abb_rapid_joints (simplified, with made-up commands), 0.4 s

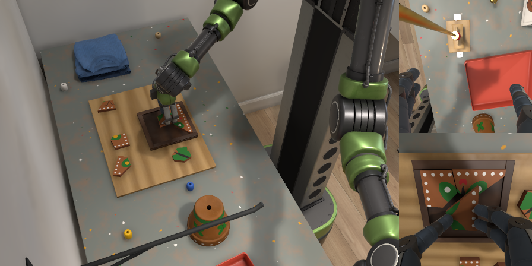R joints -24 -3 78 -36 -94 -60, 392 -151 66, 1 0 -100, 4 100 0, 30, tips 0 -27 145, 12 21 147, -12 20 147. L joints 59 20 82 39 -89 110, 415 632 258, 1 -1 -100, 96 -27 2, 126, tips 0 75 145, 12 -74 147, -12 -74 147. Torso joints 807. Base. Camera 756 754 1164, -30 -56 -77, -88 47 0
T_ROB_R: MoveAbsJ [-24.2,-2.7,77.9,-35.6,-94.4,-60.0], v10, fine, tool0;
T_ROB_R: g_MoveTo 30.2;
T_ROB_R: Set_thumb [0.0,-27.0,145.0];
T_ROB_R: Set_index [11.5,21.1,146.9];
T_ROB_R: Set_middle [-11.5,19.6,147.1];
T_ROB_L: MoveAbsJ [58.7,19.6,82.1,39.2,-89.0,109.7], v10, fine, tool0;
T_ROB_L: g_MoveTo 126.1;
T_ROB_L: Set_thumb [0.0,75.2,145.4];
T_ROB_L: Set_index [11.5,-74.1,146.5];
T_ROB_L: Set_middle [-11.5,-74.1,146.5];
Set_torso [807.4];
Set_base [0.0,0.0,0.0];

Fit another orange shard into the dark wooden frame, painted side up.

T_ROB_R: MoveAbsJ [-29.9,0.3,73.1,-32.3,-96.7,-53.3], v150, fine, tool0;
T_ROB_R: g_MoveTo 15.6;
T_ROB_R: Set_thumb [0.0,-8.0,138.0];
T_ROB_R: Set_index [11.5,5.2,140.9];
T_ROB_R: Set_middle [-11.5,3.6,141.1];
T_ROB_L: MoveAbsJ [58.7,19.5,82.3,39.2,-89.0,109.7], v10, fine, tool0;
Set_base [0.1,0.0,0.0];
